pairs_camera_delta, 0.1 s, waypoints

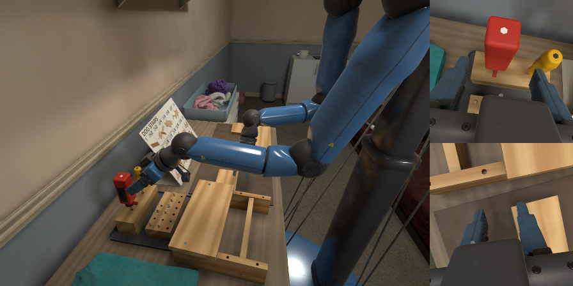R 105 125 876, -17 98 14, -96 -20 20, 40. L -244 121 697, -73 51 46, 18 -50 84, 80. Base. Camera 681, 0 -85 -52

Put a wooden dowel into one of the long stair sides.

R: position x=-6 y=-4 z=+16 rotation rx=+2.0 ry=+0.9 rz=+0.8 | L: position x=+34 y=+28 z=+21 rotation rx=-1.4 ry=+4.8 rz=-6.0 grip=-40 | base forward=+0 left=+0 turn_left=+0.0
